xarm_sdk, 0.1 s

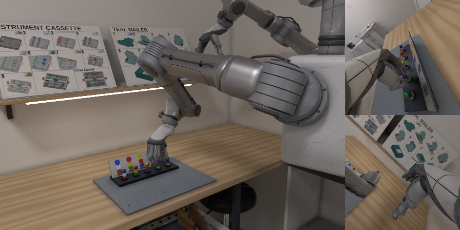R 546 -140 451, 0 0 -100, 100 0 0, 104, tips 9 -10 133, 25 112 135, 7 113 135, -11 113 131. L 630 91 59, -1 0 -100, 4 -100 0, 19, tips 16 -33 134, 26 -68 136, 7 -69 135, -11 -43 71. Base. Camera -158 824 497, 67 -70 -23, -73 -69 -2
right.set_servo_cartesian([545.7, -140.0, 451.0, -179.8, 0.1, 90.0])
right.set_gripper_position(850)
right.move_thumb(8.8, -10.0, 133.1)
right.move_index(24.9, 112.3, 134.9)
right.move_middle(6.5, 112.7, 135.3)
right.move_ring(-11.4, 113.1, 131.3)
left.set_servo_cartesian([630.4, 90.7, 59.4, 179.9, 0.7, 2.5])
left.set_gripper_position(155)
left.move_thumb(15.7, -33.1, 133.9)
left.move_index(25.9, -67.9, 135.5)
left.move_middle(6.5, -68.7, 135.1)
left.move_ring(-10.6, -43.4, 71.3)
base.move(0.0, 0.0, 0.0)

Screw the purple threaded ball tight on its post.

right.set_servo_cartesian([544.6, -140.8, 451.5, -179.8, 0.0, 90.0])
right.move_thumb(8.8, -9.9, 133.1)
left.set_servo_cartesian([632.1, 90.0, 62.8, 180.3, 0.4, 14.5])
left.set_gripper_position(157)
left.move_thumb(16.1, -33.4, 133.9)
left.move_index(25.9, -67.2, 135.0)
left.move_ring(-10.6, -43.3, 71.1)
base.move(-0.2, 0.0, 0.0)
